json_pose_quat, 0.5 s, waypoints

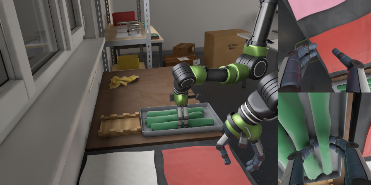R 475 -118 830, 1 11 -99, 3 99 11, 25, tips 0 -24 146, 12 18 148, -12 19 148. L 395 248 901, 1 1 -100, 87 -49 0, 40, tips 0 29 145, 12 -28 146, -12 -28 147. Base. Camera 679 783 1370, -3 -92 -39, -100 7 -7
{"right": {"position": [0.475, -0.118, 0.830], "rotation": [0.002, 0.017, 0.998, 0.054], "gripper": 0.025, "thumb": [0.000, -0.024, 0.146], "index": [0.012, 0.018, 0.148], "middle": [-0.012, 0.019, 0.148]}, "left": {"position": [0.395, 0.248, 0.901], "rotation": [0.002, -0.863, -0.505, -0.006], "gripper": 0.040, "thumb": [0.000, 0.029, 0.145], "index": [0.012, -0.028, 0.146], "middle": [-0.012, -0.028, 0.147]}, "base": [0.000, 0.000, 0.000]}

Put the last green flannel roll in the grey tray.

{"right": {"position": [0.475, -0.116, 0.829], "rotation": [0.002, 0.020, 0.999, 0.051], "gripper": 0.011, "thumb": [0.000, -0.006, 0.140], "index": [0.012, 0.004, 0.143], "middle": [-0.012, 0.003, 0.143]}, "left": {"index": [0.012, -0.029, 0.146]}}
